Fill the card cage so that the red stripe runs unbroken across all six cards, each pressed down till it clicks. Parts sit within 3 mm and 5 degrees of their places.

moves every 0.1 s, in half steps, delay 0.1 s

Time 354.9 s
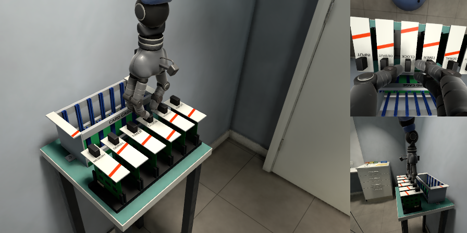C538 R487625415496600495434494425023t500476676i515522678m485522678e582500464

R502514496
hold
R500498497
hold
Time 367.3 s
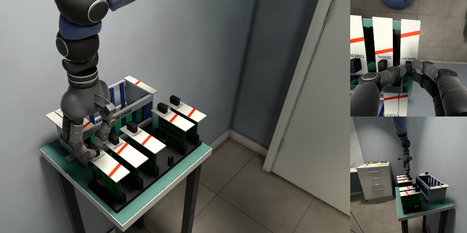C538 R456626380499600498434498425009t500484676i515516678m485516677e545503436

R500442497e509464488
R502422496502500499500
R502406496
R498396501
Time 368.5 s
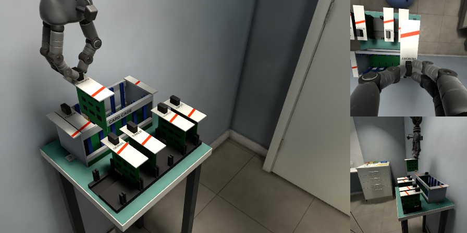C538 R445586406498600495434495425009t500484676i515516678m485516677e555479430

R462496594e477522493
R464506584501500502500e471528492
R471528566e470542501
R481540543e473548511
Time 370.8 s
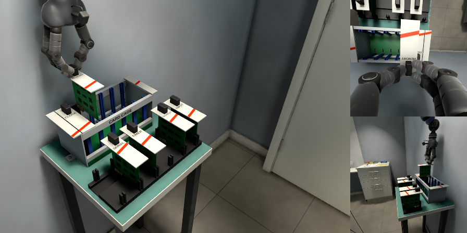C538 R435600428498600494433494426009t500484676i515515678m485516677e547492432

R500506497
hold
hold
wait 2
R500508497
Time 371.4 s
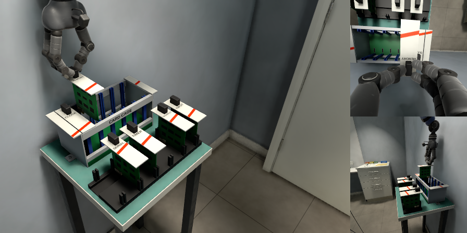C538 R435601428498600494433494426009t500484676i515515678m485516677e547493432

R500522497
R500538497
R500550497
R500556497e484536505
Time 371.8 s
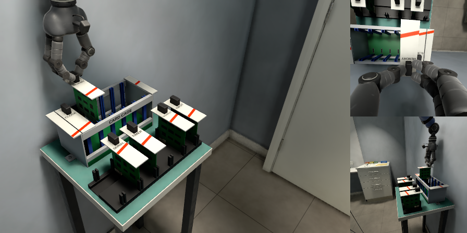C538 R435608428498600494433494426009t500484676i515515678m485516677e546498434

R502558499
R500554497
R500550497
R502540496
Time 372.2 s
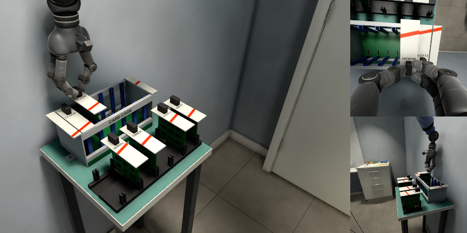C538 R435620428498600494433494426009t500484676i515515678m485516677e544505436

R500528497
R500520497
R500520497
R500524497
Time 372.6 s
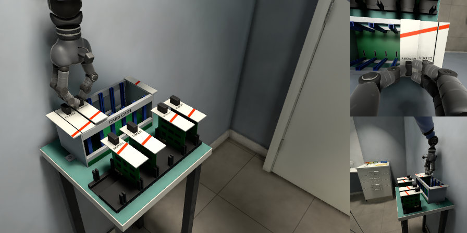C538 R435626428498600494433494426009t500484676i515515678m485516677e544508437

R500526497
R502520499
hold
hold
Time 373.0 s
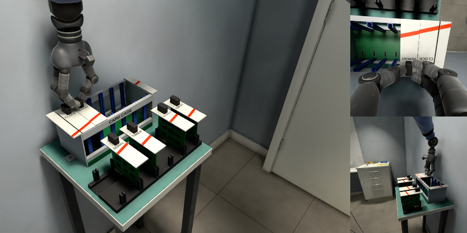C538 R435627428498600494433494426008t500485675i515516678m485516677e543509438

R502506499
R502496499e493496491
R500494497502500499500
hold
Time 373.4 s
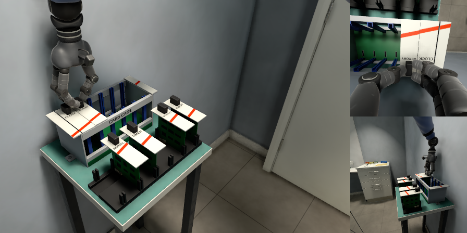C538 R435627428498600494433494426009t500484676i515516678m485516677e543507437

hold
R502498499t500510496i500492497m500492497
Rt500500499i500499500m500499500
Rt500498500i500501500m500501500
Rt500497500i500503500m500502500
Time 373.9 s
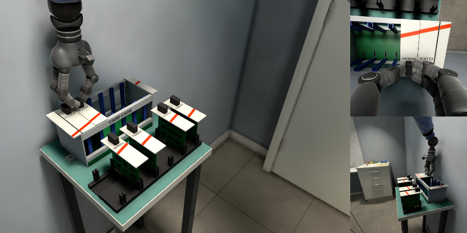C538 R435627428498600494433494426012t500482676i515517678m485517678e543507437

Rm500502500
hold
R503494498t500498500i500503500m500503500
R502482496t500497500m500502500
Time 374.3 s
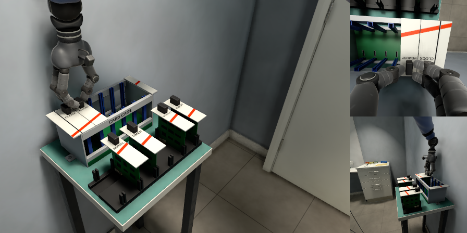C538 R435627428498600494433495426017t500480676i515520678m485520678e543507437

R505466496t500498500
R520450500t500498500m500501500
R541444501i500501500
R569460504t500498500m500501500
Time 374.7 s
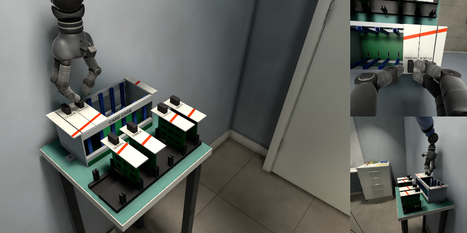C538 R439618429498600494433495426021t500478676i515522678m485521678e549501439

R593484508502500499500e569476552
R603496511e576480555
R600498508502498499500m500501500e576486552
R600500508e578490551
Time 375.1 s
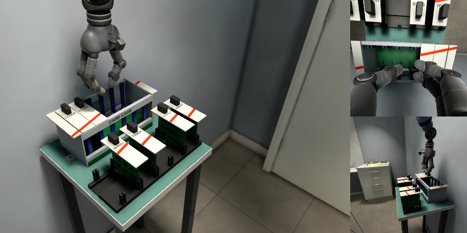C538 R460616431498600496433495426023t500476676i515522678m485522678e566495452

R600498508502500499500
R602498507502500499500
R600498508
R601498509502500499500e580494537
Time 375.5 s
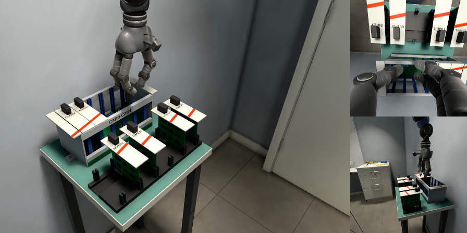C538 R482616433497600497433496425023t500476676i515522678m485523678e585493462

R600500508e579494532
R595502507e575500530
R583510506
R555518505
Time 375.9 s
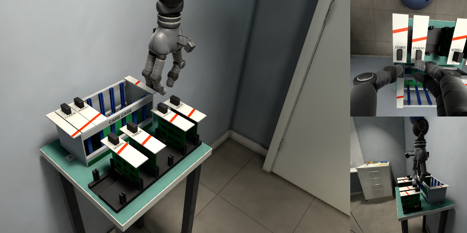C538 R502617436497600498433496426023t500476676i515522678m485523678e602492469

R526524500
R508516497
R502504496502498499500
hold
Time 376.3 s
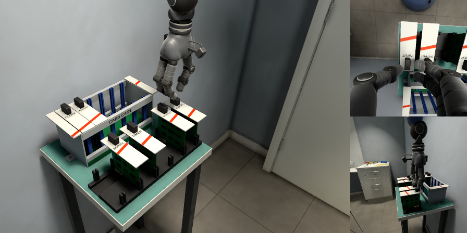C538 R506621436498600498434497425023t500476676i515522678m485523678e604494471

hold
hold
hold
R500510497
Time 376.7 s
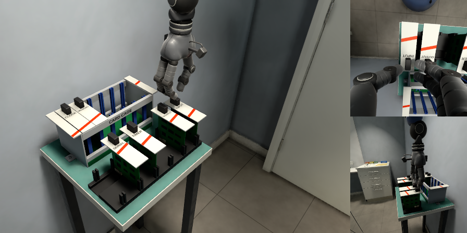C538 R506621436498600498434497425023t500476676i515522678m485523678e604494470

R502520496
R502526496
R500524497
R500514497
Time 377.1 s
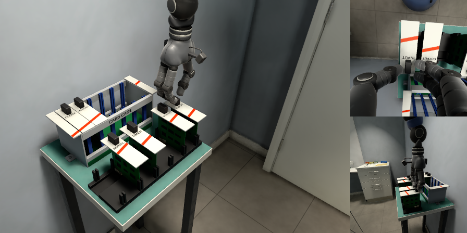C538 R506627436498600498434497425023t500476676i515522678m485523678e602498472

hold
hold
hold
R500498497
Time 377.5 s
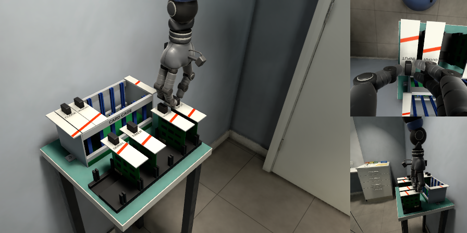C538 R506627436498600498434497425023t500476676i515522678m485523678e602498472

Rt500504500i500495500m500496500
R500502497
Ri500495500m500496500
R500500497t500504501i500495500m500495500
Ri500495500e498496497
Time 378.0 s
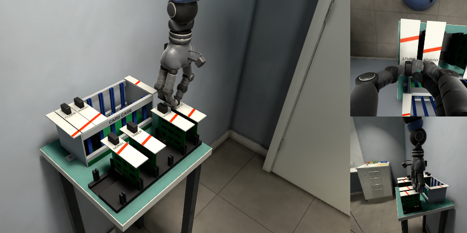C538 R506628436498600498434497425015t500480676i515517678m485519678e602499472

Rt500501500i500495500m500495500
Rt500501499i500499499m500499500
Rt500510496i500494497m500495498
Rt500518493i500488495m500490496
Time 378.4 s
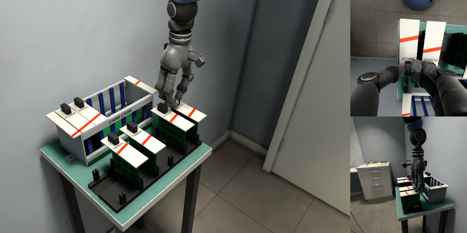C538 R506628436498600498434497425010t500482676i515515678m485515678e602497471

Rt500522490i500484493m500485493
Ri500483493
hold
Rt500520491m500485494
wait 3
R500484497
R500468497
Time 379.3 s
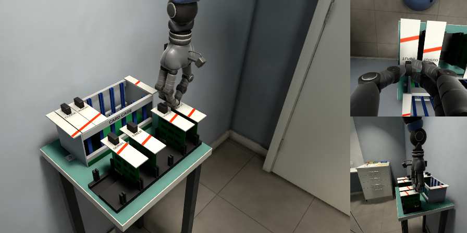C538 R506627436498600498434497425009t500483676i515515678m485515678e602497471

R502448496
R502432496
R499412496e518458484
R498398497e517450479
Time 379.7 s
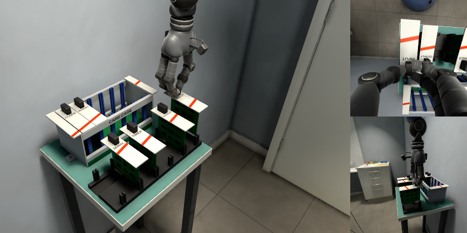C538 R506614436497600498434497425009t500483676i515515678m485515678e606490469

R492392496e511450476
R479396496499500498500e499456473
R453412496e472464468
R429428497499502498500e447472465
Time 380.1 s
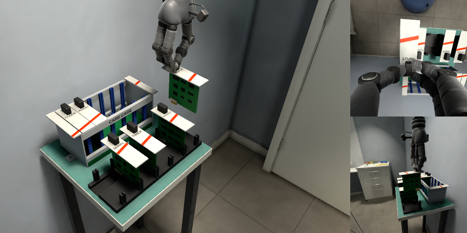C538 R501592436498600497434496425009t500483676i515515678m485515678e606480463

R409454498499500498500e426484464
R399476498497500500500e413498464
R396490498e408508463
R396494498e406512462
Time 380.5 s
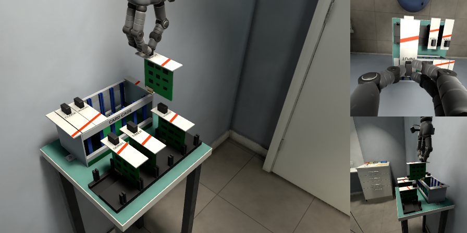C538 R480586436499600495433496425009t500483676i515515678m485515678e589478454

R398496496e407516459
R398498496498500501500e406520455
R396498498e405524450
R398500499e405528447
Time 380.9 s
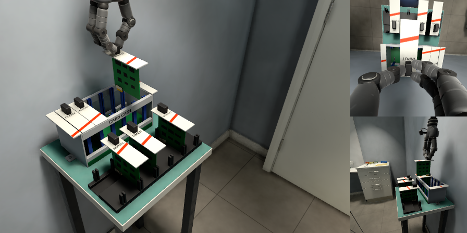C538 R457586436499600494433495426009t500483676i515515678m485515678e568481444

R415518498e417536456
R436536499500502503500e435542472
R466542499
R489532499501500502500
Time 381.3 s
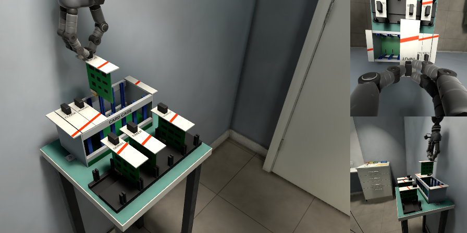C538 R442593436499600493433494426009t500483676i515515678m485515678e555487437

R502516499
hold
hold
hold
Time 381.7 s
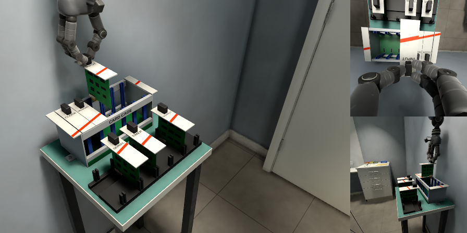C538 R443595436498600494433494426009t500483676i515515678m485515678e555488437

R498506497
R498512497
R499512498
R500508497501500502500
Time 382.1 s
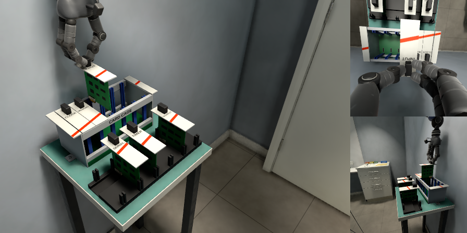C538 R442598436498600494433494426009t500483676i515515678m485515678e554490438

R502508496
R502508496
R500510497
R500510497
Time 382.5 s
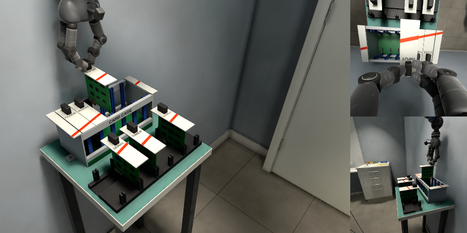C538 R442600436497600495433494426009t500483676i515515678m485515678e554491439

hold
hold
hold
hold
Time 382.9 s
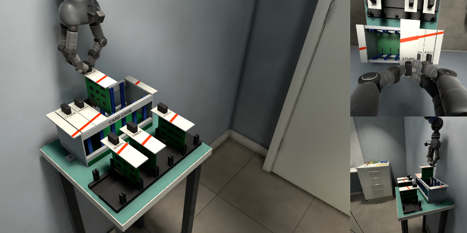C538 R442601436497600495433494426009t500483676i515515678m485515678e554492439

R500508497
R500522497
R500540497
R500550497e484532505
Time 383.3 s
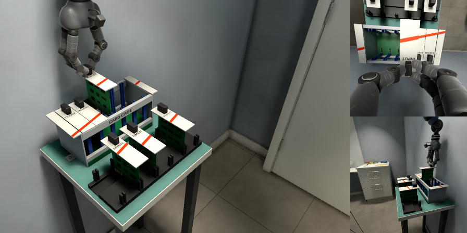C538 R442606436497600494433494426009t500483676i515515678m485515678e554495441

R500558497e484534505
R499556496
R502556496
R503550498
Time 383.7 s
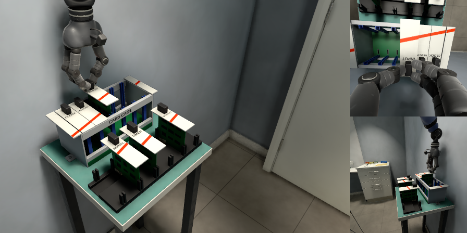C538 R442619436498600494433494426009t500483676i515515678m485515678e552502443

R500538497
R500526497
R500518497
R500518497
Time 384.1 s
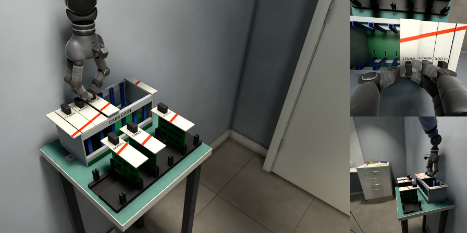C538 R442626436497600494433494426009t500483676i515515678m485515678e551506444

R500524497t500519492i500483493m500484493
R500528497
Rt500520491m500485494
R502518499
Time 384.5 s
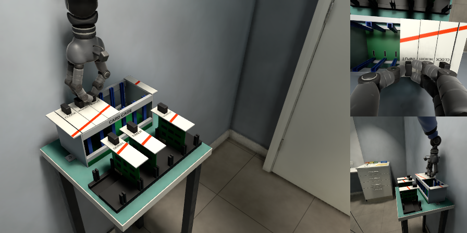C538 R442627436497600495433494426008t500484676i515515678m485515677e550507444

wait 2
R500506497
R500496497
R500494497
hold
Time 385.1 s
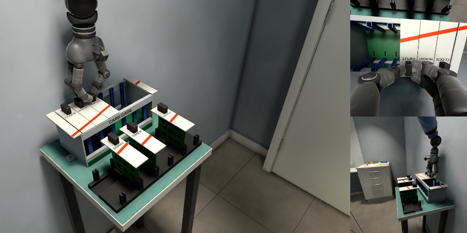C538 R442627436498600494433494426009t500484676i515515678m485515677e550507444

hold
R502496499t500510496i500491497m500492497
R502498499t500500499i500499500m500499500
Rt500499500i500501500m500501500
Rt500498500i500503500m500503500
Rt500498500
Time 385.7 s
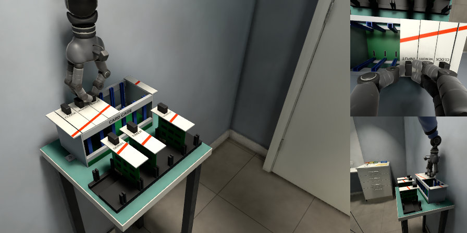C538 R442627436497600494433494426012t500482676i515517678m485517678e551507444

hold
R500496497t500497500i500503500m500503500
R502482496t500498500m500502500e493492491
R502466493
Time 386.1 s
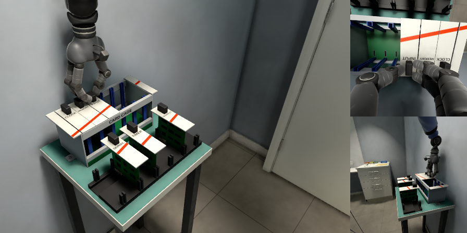C538 R442627436497600494433494426018t500479676i515519678m485520678e551506444

R514448482t500499500i500502500m500501500
R528442471t500499500m500501500
R548458455t500498500m500502500
R566484438500500500500i500501500e541478523
